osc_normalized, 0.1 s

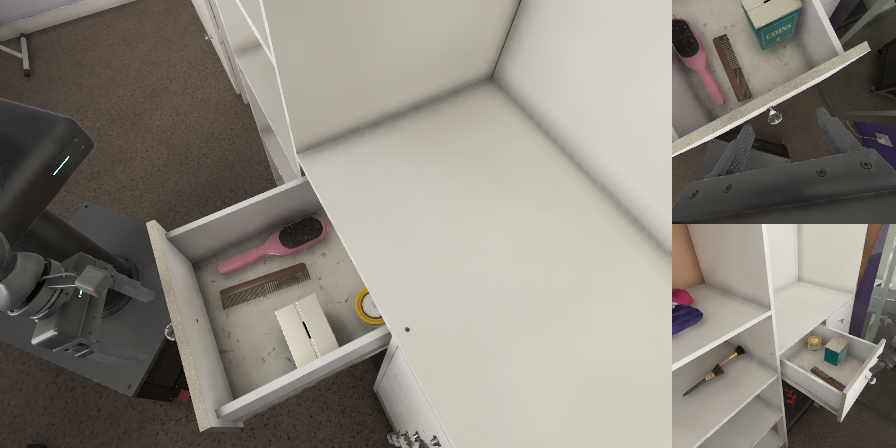R 480 -83 802, 42 6 -91, 50 -85 17, 87. Camera 815 -102 1336, -20 43 -88, 94 34 -5

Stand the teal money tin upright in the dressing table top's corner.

[0.061, 0.022, 0.051, -0.022, -0.026, -0.152, -0.65]
